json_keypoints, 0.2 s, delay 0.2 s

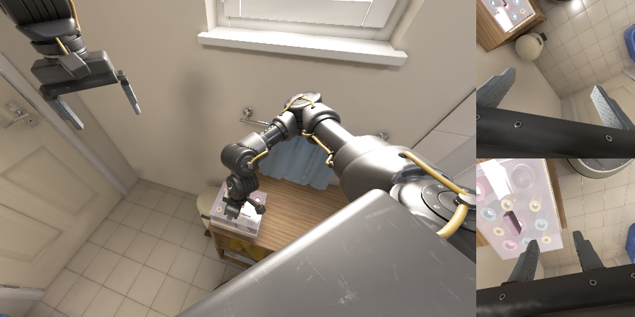R 382 -154 231, 13 12 -98, -69 73 0, 50. L 556 65 625, 0 0 -100, 0 100 0, 110. Base. Camera 119 -37 865, 58 -31 -76, -47 -88 0
{"right": {"points": [366.9, -168.6, 349.2, 406.1, -179.5, 231.1, 358.1, -129.0, 231.1]}, "left": {"points": [556.6, 64.5, 745.5, 556.5, 129.5, 625.5, 556.5, -0.5, 625.4]}, "base": [0.0, 0.0, 0.000]}

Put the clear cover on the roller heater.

{"done": true}
